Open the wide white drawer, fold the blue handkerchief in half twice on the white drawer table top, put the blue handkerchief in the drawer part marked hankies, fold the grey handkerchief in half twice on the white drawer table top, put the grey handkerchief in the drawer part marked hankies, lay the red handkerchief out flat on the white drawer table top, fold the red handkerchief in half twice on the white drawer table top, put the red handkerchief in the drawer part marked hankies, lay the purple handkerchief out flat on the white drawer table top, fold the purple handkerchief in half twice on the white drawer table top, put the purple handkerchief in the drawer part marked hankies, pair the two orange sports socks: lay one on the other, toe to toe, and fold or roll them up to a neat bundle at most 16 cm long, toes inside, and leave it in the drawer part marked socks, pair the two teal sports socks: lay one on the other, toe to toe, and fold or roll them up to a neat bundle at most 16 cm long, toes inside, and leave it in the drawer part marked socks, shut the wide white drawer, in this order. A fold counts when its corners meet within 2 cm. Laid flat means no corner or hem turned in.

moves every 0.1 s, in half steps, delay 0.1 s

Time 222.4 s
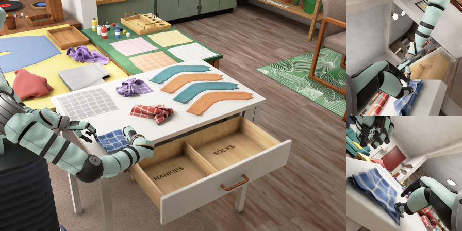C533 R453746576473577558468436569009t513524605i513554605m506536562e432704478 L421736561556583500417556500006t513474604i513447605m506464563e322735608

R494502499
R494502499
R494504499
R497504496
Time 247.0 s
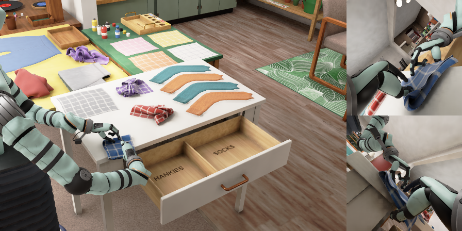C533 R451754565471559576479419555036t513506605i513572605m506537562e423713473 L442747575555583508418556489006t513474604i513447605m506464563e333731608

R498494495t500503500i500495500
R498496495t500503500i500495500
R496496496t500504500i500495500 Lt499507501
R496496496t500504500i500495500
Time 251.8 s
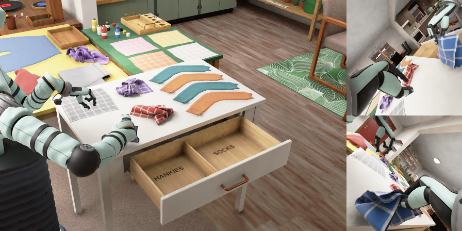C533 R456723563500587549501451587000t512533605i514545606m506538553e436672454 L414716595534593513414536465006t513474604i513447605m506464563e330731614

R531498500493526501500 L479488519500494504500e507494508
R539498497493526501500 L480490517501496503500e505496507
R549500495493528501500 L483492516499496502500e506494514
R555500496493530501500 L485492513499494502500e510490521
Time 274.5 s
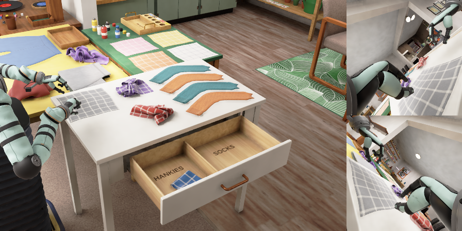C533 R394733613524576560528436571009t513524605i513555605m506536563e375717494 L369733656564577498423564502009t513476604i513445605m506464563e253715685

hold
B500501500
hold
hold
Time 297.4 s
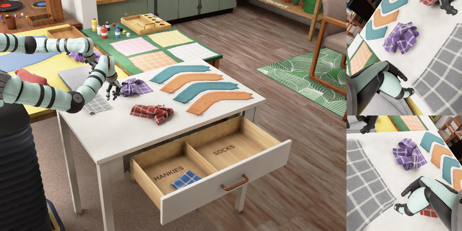C533 R426738647473593477560535572013t513522604i513557605m505536562e398701567 L397738693469594486415466459012t513478605i513443605m506463563e312691696

R468498493518468500500 L480498481509498487500
R470500492520470501500 L481498484507498486500
R471500490519470503500 L483498485507496486500
R470500492517468502500 L483500485506496487500
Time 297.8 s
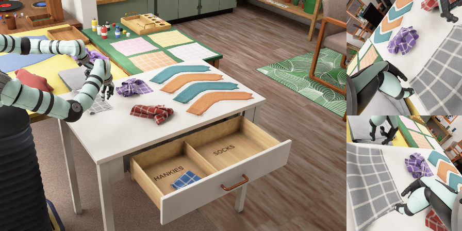C533 R420738646477596484544525586013t513522604i513557605m505536562e397705562 L394738690479597491413477456012t513478605i513443605m506463563e307694697

R474500494517468502500 L483500485508498488500
R477500493519470503500 L485498486509498487500
R478500491519470503500 L487500487507496486500
R479498492518468500500 L487500487507496486500
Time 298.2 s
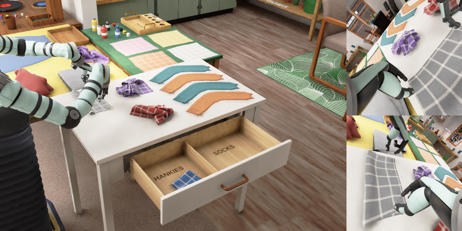C533 R415738646479597492521513597013t513522604i513557605m505536562e396709557 L392738688489599497413489453012t513478605i513443605m506463563e302696698

R481498493518468500500 L487500489509496487500
R483500494519470503500 L487502489509496487500
R485502495519470503500 L489500490509498487500
R487500496520468501500 L490500493507498486500
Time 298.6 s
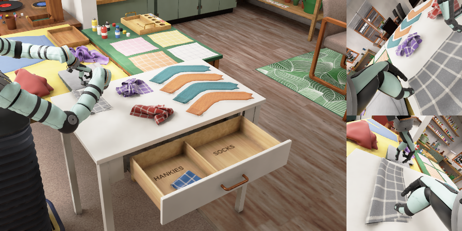C533 R411738645479598500497499600013t513522604i513557605m505536562e395712554 L390738686500600503414501450012t513478605i513443605m506463563e297700698

R489500495518468500500 L490502493507496486500
R492500494518470500500 L493502492509496487500
R494500495518470500500 L495502493509498487500
R496502494517468502500 L496502496509498487500
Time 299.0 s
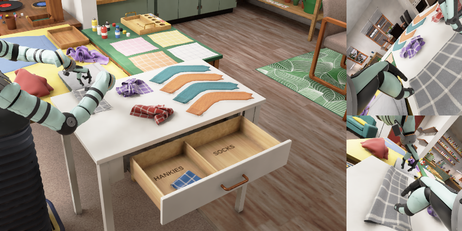C533 R409738645478597510471483594013t513522604i513557605m505536562e393713554 L389738685512599510416515448012t513478605i513443605m506463563e292704697

R498502495517468502500 L496504496509496487500
R497504496520470501500 L496506496507496486500
R497508496520470501500 L495510497507498486500
R498510495518470500500 L496512496509498487500
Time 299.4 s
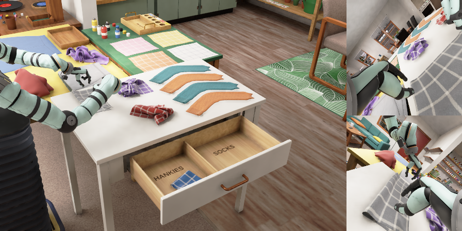C533 R409739645474595517452472583013t513522604i513557605m505536562e393712556 L389739685521597515419526447012t513478605i513443605m506463563e290706696

R496512494518468500500 L496514496509496487500
R496514494518468500500 L496516496507496486500
R496514494516472499500 L496518496509498487500
R496514494512480499500 L497518496507498490500
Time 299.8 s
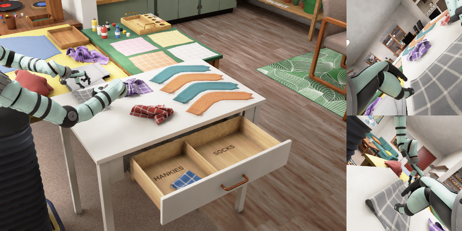C533 R409742645468592524434461564013t513522604i513557605m505536562e393709562 L389741685530593521423537447012t513478605i513443605m506463563e286711693

R495514493507488499500 L497518496
R493510492 L497518496501500498500
R493508492 L497514496
hold
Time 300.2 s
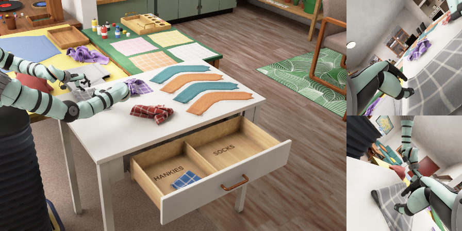C533 R409745645466590526428457554013t513522604i513557605m505536562e393707566 L389745685534591525426542448012t513478605i513443605m506463563e285713691

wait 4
R495496493
hold
hold
R494496495
L497502496
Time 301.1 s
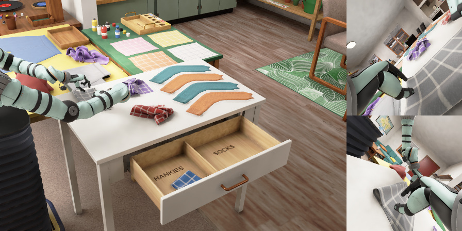C533 R409746645466590526428457555013t513522604i513557605m505536562e393707567 L389746685534591525426542448012t513478605i513443605m506463563e285713691

L497504496
R493496492 L499504497
L499504497
L497504496
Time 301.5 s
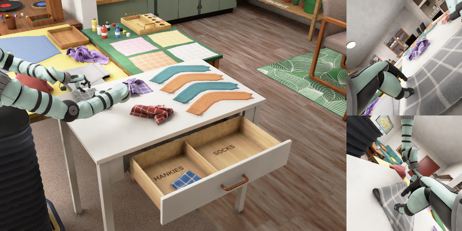C533 R409746645466590525428457555013t513522604i513557605m505536562e393707567 L389747685534591525426542448012t513478605i513443605m506463563e285713691

R494496495 L497504496
hold
hold
R493496492
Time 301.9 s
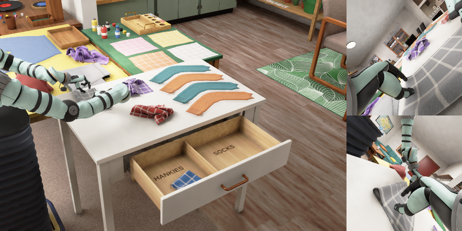C533 R409746645466590525428457555013t513522604i513557605m505536562e393707567 L389747685534591525426542448012t513478605i513443605m506463563e285714691

hold
R493496492
R490498488500506500500 L501502498500506500500
R484500483500514500500 L505504498500514500500t500501500
R479502479501520498500 L509506496500520500500
R477504475501524498500 L513504493500524500500
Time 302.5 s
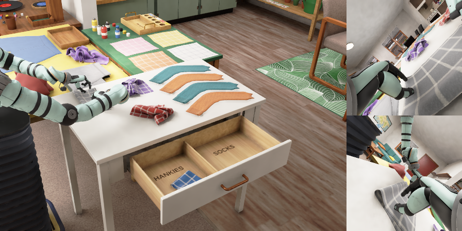C533 R408746644467591527431458558013t513522604i513557605m505536562e392711563 L390747685536591523423542452011t512477604i513443605m506463563e285712692

R476506477500526500500 L515504492498526499500
R475504479502528501500 L517504493498528499500t501503500
R475504479502528501500 L517504493500528500500
R475504479500526500500 L516504490500528500500
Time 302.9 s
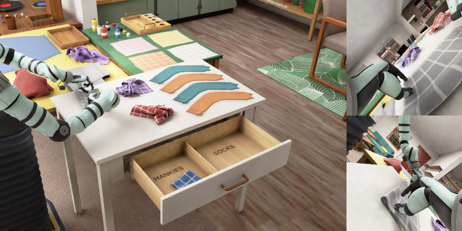C533 R403747640474591533443458571012t513522604i513557605m505536562e385721550 L393747683539591515415542467011t512476604i513443605m506463563e285706697

R474504480499526502500 L517502488500528500500t502504501
R473504482501528503500 L517502488500528500500
R472504484502528501500t501499501 L516504486498528499500
R472504484500526500500t501498501 L517504484498528499500
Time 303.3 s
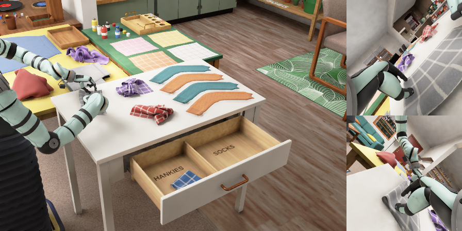C533 R398747636481591538459458581011t512523604i513557605m505536562e377729540 L397747681542591507410542486012t513477604i513443605m506463563e288700700

R473504487500526500500 L518504482500528500500t501504501
R472506488500526500500t501497501 L518504482500528500500
R472506488500526500500 L516504481500528500500
R472506488500528500500t502496501 L515506479500528500500t501504502
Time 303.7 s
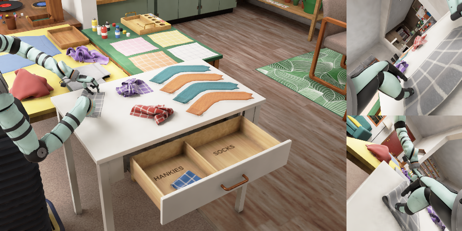C533 R392747633491591541479458588010t512524604i513557605m505536562e363735533 L402747677542591497410542508012t513478604i513443605m506463563e295692703

R471506490499528502500t502495501 L516504477497528501500
R472506493499526502500 L515504474497528501500
R474506494500526500500t501494501 L515506474500528500500
R474508494500528500500t501494501 L515506474500528500500
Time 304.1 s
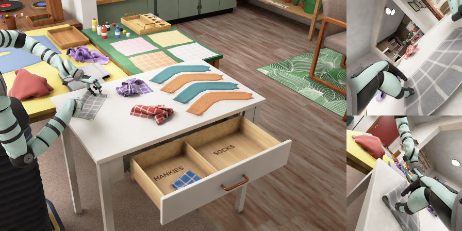C533 R388747632498591542496458591010t513524604i513557605m505536562e353737532 L405747673541590489413543524012t513478605i513443605m506463563e302686703

R473508496500528500500t501493501 L513506473500528500500t501504500
R472508497500526500500 L512506470500526500500
R474508498500526500500t502492501 L513504469499526502500
R474508498500526500500 L512504468499528502500t501504500
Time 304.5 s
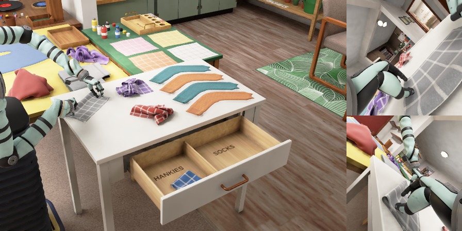C533 R383747631507590542515457589010t512524604i513557605m505536562e336739533 L409747668538590481420543541012t513478605i513443605m506463563e311679701

R476508499500528500500t502492501 L510504467500528500500
R476508499498528499500 L508504466500528500500
R475508501497526501500t502492501 L508504466500528500500
R501502503502500501500 L500504500500500500500t501501500
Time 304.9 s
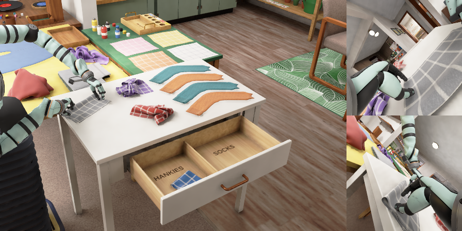C533 R380747630516590540531457585012t513522604i513557605m505536562e320737536 L411747662534590474429543556014t513480605i513443605m506463563e319675698

R508506506499500502500 Lt500498500
Rt500498500 L509508504499500502500t499497500
R510508507t500501500 L511510505
Rt500502500
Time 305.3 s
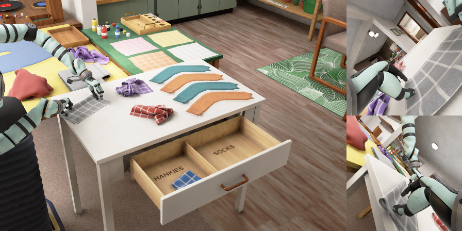C533 R379746629517590540531456585017t514518605i513557605m505536562e319736535 L410746661535590475429543556014t513480605i513443605m506463563e318675699

Rt499503500
R512506508499500502500t499503500 L511510505499500502500
hold
R499502497500500500500 L498502499500500500500
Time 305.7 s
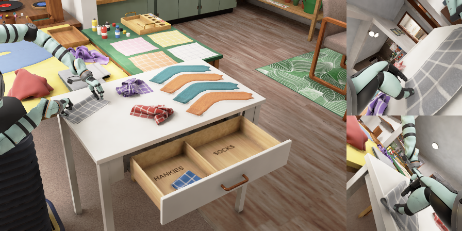C533 R379746629517590540531456585013t513521605i513557605m505536562e319736535 L410746661534590474429543556012t513478605i513443605m506463563e318675698

hold
R498502499
hold
hold
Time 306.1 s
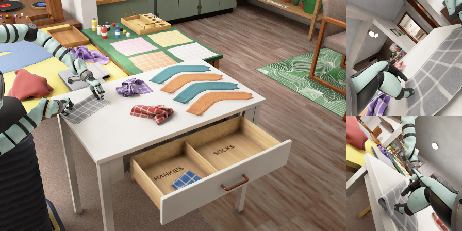C533 R379746629517590540531457585013t513521605i513557605m505536562e319736535 L410746662535590474429543556012t513478605i513443605m506463563e318675698

R496500498
hold
R498500499
L497500496
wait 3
Re550510494
Re601516463
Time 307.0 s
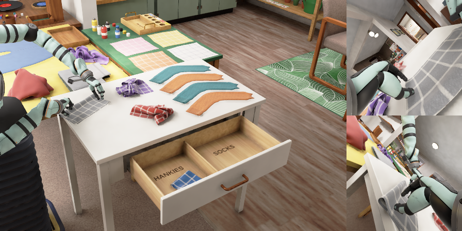C533 R379746630516590540531456585013t513521605i513557605m505536562e322737534 L411746662535590474429543556012t513478605i513443605m506463563e318675698

Re635512449
Re647500452
Re650486463 L496500496
Re648472476
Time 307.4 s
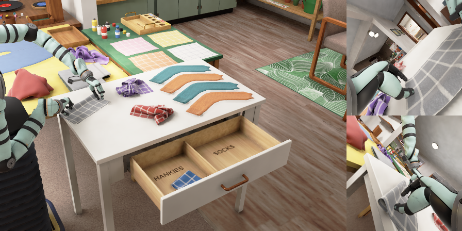C533 R379746629517590540531457585013t513522605i513557605m505536562e341738524 L411746662534590474429543556012t513478605i513443605m506463563e318675698

Re645460487
Re641448499
Re638438511
Re631430520
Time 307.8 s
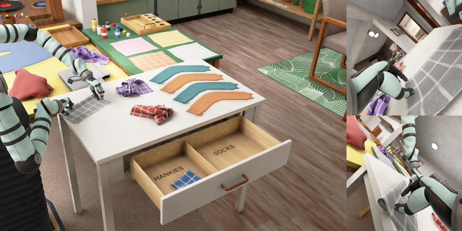C533 R379746629517590540531456584013t513522605i513557605m505536562e368731518 L411746662534590474429543556012t513478605i513443605m506463563e318675698

Re619424530
Re582442528
hold
hold
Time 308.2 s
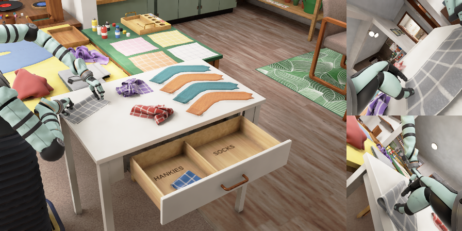C533 R379746629517590541531456584013t513522605i513557605m505536562e389718521 L411746662534590474429543556012t513478605i513443605m506463563e318675698

hold
hold
R498492499
R499482497
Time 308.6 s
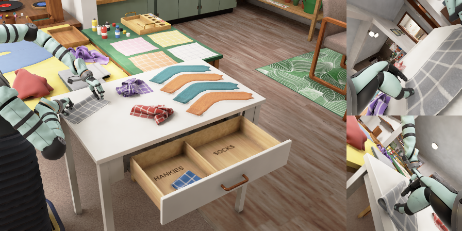C533 R379746629517590540531456585013t513522605i513557605m505536562e390718521 L410746662535590474429543556012t513478605i513443605m506463563e318675698

R496480498
R496482498500496500500
R499488497500486500500
R502496496500476500500e551446505
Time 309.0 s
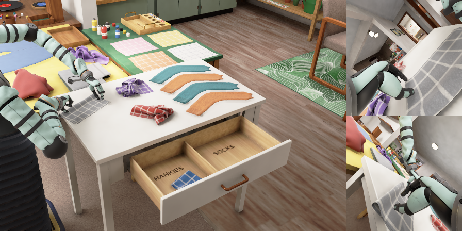C533 R379742629516590541530456585013t513522605i513557605m505536562e392716521 L411746662534590474429543556012t513478605i513443605m506463563e318675698

R504502496499474502500
R504504496499472502500
R504502496499470502500
R505502494499472502500
